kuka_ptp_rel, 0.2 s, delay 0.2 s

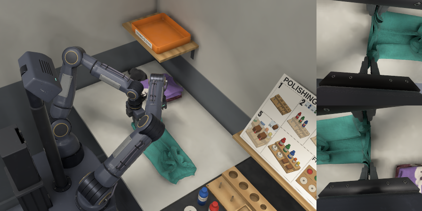R joints -16 59 36 60 -47 87 -128, 533 53 98, 0 -3 -100, 0 100 -3, 4. L joints -2 31 36 102 -35 69 53, 409 56 97, 0 -3 -100, 0 -100 3, 7. Torso joints 401. Base. Camera -161 -943 1404, 40 57 -72, 83 -55 3

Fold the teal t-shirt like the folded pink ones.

R: PTP_REL {A1 2.36, A2 -2.44, A3 1.54, A4 1.31, A5 1.11, A6 0.04, A7 -1.44}
R: GRIP(2.1)
L: PTP_REL {A1 -3.10, A2 0.97, A3 0.00, A4 -3.18, A5 0.08, A6 3.71, A7 1.45}
L: GRIP(8.3)
